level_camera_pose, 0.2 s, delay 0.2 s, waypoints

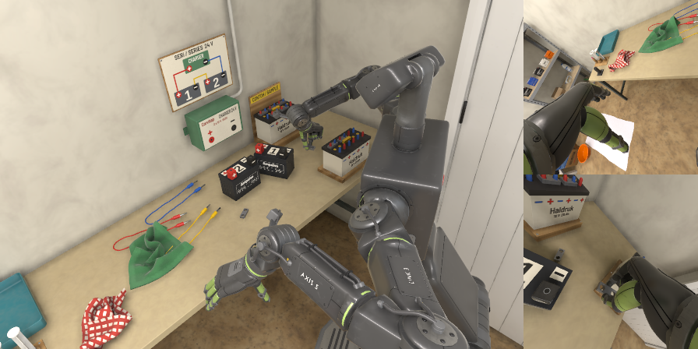R 101 883 1305, 0 100 0, 54 0 84, 7, tips 15 31 124, 15 61 126, 6 44 65, -10 42 58, -22 41 53. L -126 735 509, 1 100 -1, 99 -1 -12, 96, tips 15 12 123, 21 -106 124, 4 -106 125, -13 -107 122, -28 -104 102. Base. Camera 1040, -6 61 79, 99 10 0
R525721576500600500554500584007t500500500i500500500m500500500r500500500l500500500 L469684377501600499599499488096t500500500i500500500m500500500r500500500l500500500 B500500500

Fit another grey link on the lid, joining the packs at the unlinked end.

R532715581501600500540500592000t501507498i501492498m500500501 L469684377501600499599499487096
